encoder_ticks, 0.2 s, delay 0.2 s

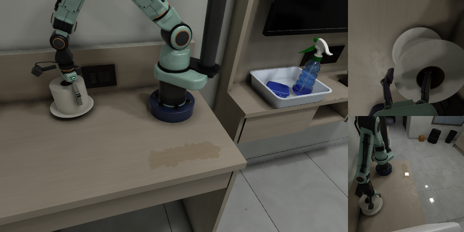R joints 36 39 -23 118 -15 25 -28, 205 -272 72, 0 -1 -100, -34 -94 1, 58. Camera 638 315 546, -70 -33 -63, -47 88 6
2461,2490,1785,3389,1872,2327,1729,58

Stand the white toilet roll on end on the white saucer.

2431,2356,1761,3386,1893,2465,1727,58
